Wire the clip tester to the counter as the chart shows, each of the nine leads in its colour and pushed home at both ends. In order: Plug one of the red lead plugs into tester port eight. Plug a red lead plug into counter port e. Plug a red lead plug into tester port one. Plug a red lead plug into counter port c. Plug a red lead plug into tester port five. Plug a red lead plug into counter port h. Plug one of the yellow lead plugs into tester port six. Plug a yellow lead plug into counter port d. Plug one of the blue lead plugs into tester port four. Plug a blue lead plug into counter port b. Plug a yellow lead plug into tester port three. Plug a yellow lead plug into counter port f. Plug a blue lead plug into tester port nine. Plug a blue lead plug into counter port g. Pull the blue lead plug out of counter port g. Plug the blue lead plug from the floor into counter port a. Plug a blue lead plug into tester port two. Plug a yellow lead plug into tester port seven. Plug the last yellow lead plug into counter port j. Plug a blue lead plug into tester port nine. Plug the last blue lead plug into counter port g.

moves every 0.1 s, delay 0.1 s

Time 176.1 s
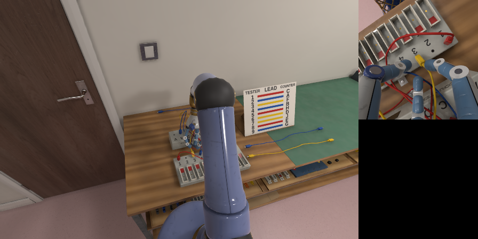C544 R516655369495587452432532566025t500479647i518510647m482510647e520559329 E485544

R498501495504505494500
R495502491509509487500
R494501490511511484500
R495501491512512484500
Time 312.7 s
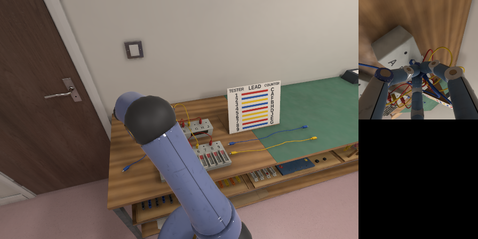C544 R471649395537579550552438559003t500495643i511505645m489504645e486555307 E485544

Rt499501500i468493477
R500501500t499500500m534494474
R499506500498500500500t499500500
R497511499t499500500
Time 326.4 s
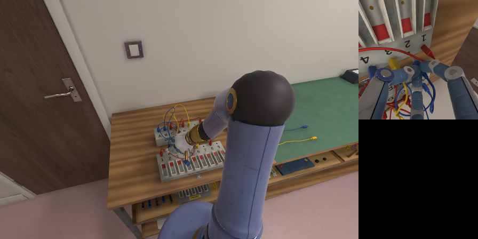C544 R489657366442578525427437527003t500496643i512504645m490503646e531541303 E485544

hold
hold
hold
R500500500t500509494i475489484m526489482
R500504500
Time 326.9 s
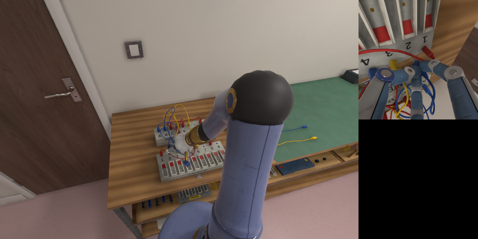C544 R489658366442578526427437527002t500497642i512504646m490502646e531541304 E485544

R499511501501500501500
R499512501m525489483
hold
hold
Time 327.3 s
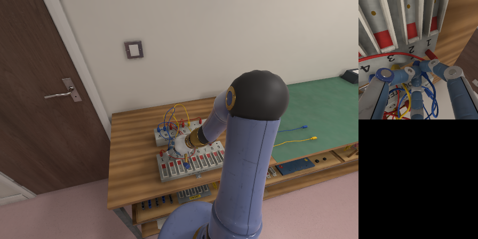C544 R488661366442577526428436526002t500497642i512504646m490502646e532543308 E485544

Rt500508495i476490484
hold
hold
Ri476490485m524490484
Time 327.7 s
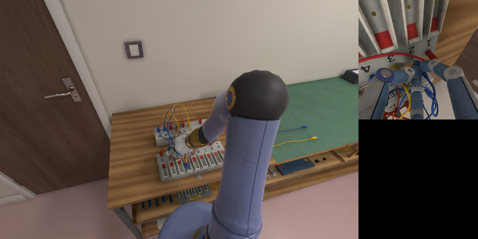C544 R489661366442577526428436526002t500497642i512504646m490502646e532543308 E485544

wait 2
R500500501499500500500
R500501501
R499503502499500500500
R499504502
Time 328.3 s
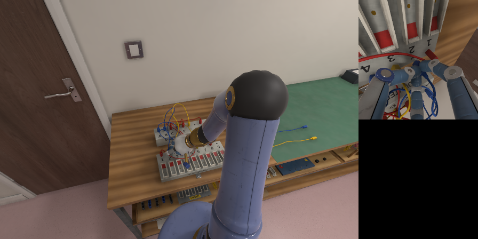C544 R489662366442577526428436527002t500497642i512504646m490502646e532543308 E485544

R499504501
R500504500i477490485
Rt500507496
R500502500
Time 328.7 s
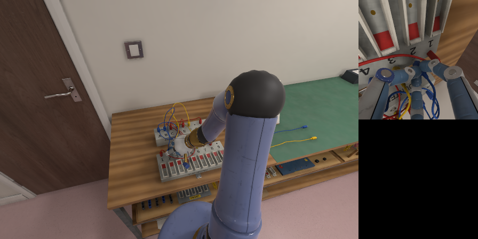C544 R488663367442577525428436527002t500497642i512504646m489502646e532544310 E485544

Ri476490485
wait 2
R499504500
R499507500
R499509500
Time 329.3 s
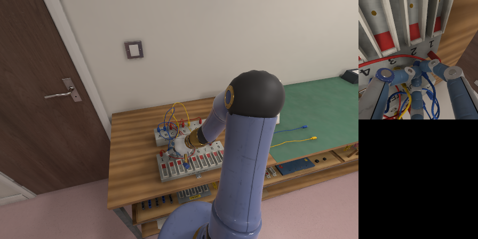C543 R488664367442577526428436527001t500498641i512504646m489503646e532545311 E485544

R499509500
R499507500
hold
hold
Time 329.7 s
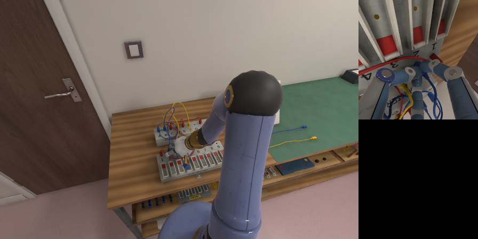C543 R488665367441577526428436527001t500498641i512505646m490503646e533546313 E485544

hold
R498503500t500504498i479490487m521490486
R498501501t500495502i489496494m510497493
R499501501t500485505i501503499m497504499
R499501500t500482505i506506500m493507500
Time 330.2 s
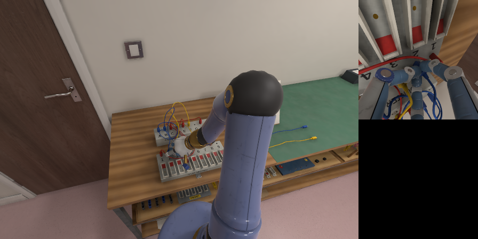C543 R488665367442577526428436527003t500496642i513504646m489503646e533545312 E485544

R500500500t500484504i506507501m492508501
R500499500t500493501i506506501m493507501
R501497500t500495501i504506501m497502500
R502495500i503504501m500500501
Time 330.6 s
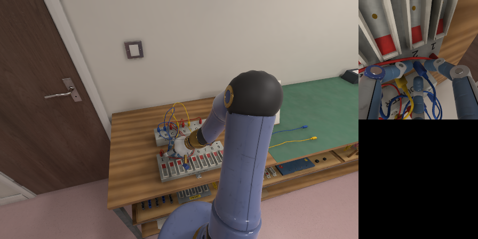C544 R488665367442577525428437527026t500481646i518510646m481511646e533545312 E485544

R504492498t500497501i502503501m501499500
R506490497t500500501
R504493498t500501500i500500501
Ri498498500
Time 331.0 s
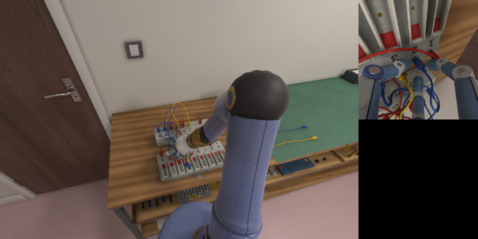C544 R490661366442577525428437527029t500478647i521513647m482511647e532543308 E485544

hold
Ri498498499
hold
hold
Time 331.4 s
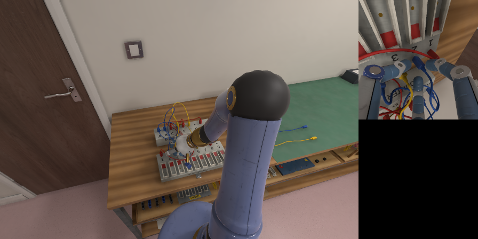C544 R490661366442577525428437527027t500479647i518511647m482511646e532543308 E485544

R502497499
R508485497
R515470494499501501500
R520458494495505502500
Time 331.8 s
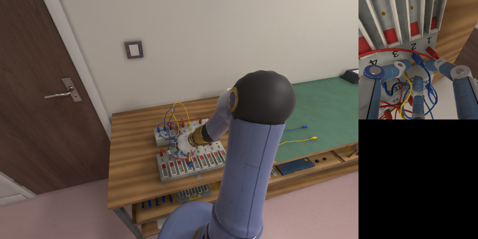C544 R493657365442577525428436527027t500479647i518511646m482511646e532542304 E485544

R521451496491509504500
R518450499487512505500
R516452501484515506500
R518456503482517506500
